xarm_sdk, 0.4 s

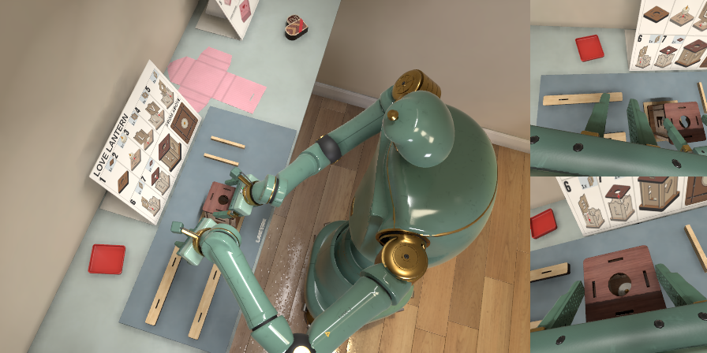R 536 69 935, 69 -4 -73, -8 -100 -2, 99. L 593 253 1059, 56 -20 -80, -34 -94 0, 26. Camera 356 620 2299, 5 -43 -90, -98 -21 4
right.set_servo_cartesian([535.8, 69.1, 934.5, -178.5, -43.4, -5.9])
right.set_gripper_position(764)
left.set_servo_cartesian([592.6, 253.2, 1059.0, -179.8, -36.8, -20.1])
left.set_gripper_position(200)

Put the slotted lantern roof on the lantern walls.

right.set_servo_cartesian([535.6, 70.1, 928.0, -179.8, -43.3, -4.9])
right.set_gripper_position(680)
left.set_servo_cartesian([592.3, 253.1, 1059.1, -179.7, -36.8, -20.1])
